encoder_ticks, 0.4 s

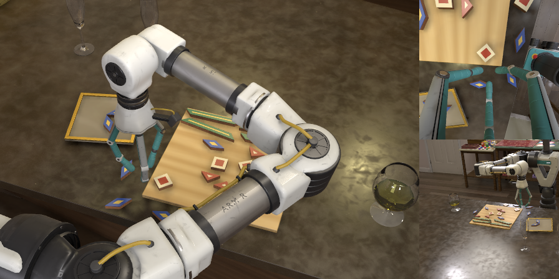R joints 102 34 -80 111 -86 99 98, 460 -41 878, 1 1 -100, -93 35 -1, 31, tips 0 -22 200, 19 11 199, -19 11 199. Torso joints 211. Base. Camera -238 -502 1820, 64 28 -72, 40 -92 0
3206,2433,1136,3312,1072,3175,3167,31,0,-22,200,19,11,199,-19,11,199,211,0,0,2048

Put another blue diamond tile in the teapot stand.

3184,2584,1151,3467,1088,3177,2985,31,0,-22,200,19,11,200,-19,11,199,212,0,0,2048
